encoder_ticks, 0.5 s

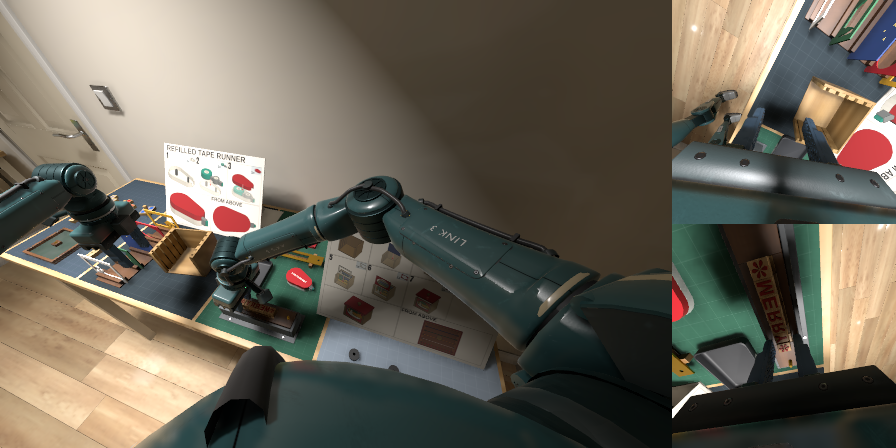R joints 79 -8 -114 64 -94 55 22, 459 126 59, 11 16 -98, -83 56 0, 26. L joints 75 37 -73 52 76 -90 86, 598 351 176, -1 0 -100, 96 -29 -1, 54. Torso joints 496. Base. Head -17 43. Camera 109 -24 610, 70 -21 -68, -29 -96 0
2952,1952,751,2780,975,2675,2293,26,2907,2469,1221,2638,2910,1027,3030,54,496,0,0,2048,1856,2538

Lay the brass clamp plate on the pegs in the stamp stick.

3078,2042,787,2937,1040,2751,2315,26,2907,2469,1222,2639,2910,1026,3031,54,496,0,0,2048,1856,2538
